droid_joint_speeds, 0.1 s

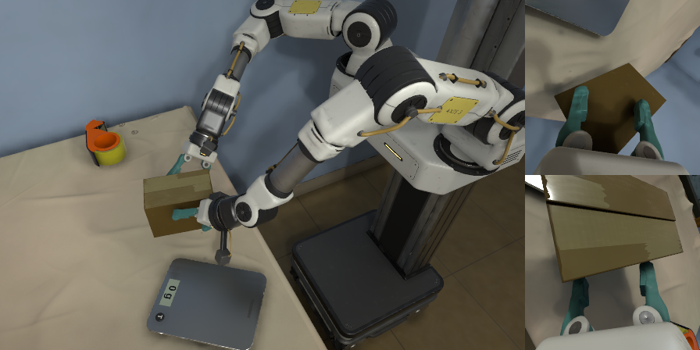R joints 62 96 73 106 57 -30 -27, 570 -124 106, 63 40 -67, 77 -18 61, 72. L joints 0 58 13 92 108 26 147, 594 -10 107, 51 -59 -62, 68 -16 72, 65. Torso joints 659. Camera 675 508 784, -30 -62 -73, -90 43 0

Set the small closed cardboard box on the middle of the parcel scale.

[-0.45, 0.20, 0.14, -0.06, -0.46, -0.33, 0.49, 0.00, 0.32, -0.07, -0.13, 0.09, -0.44, 0.27, 0.21, 0.10, -0.003]
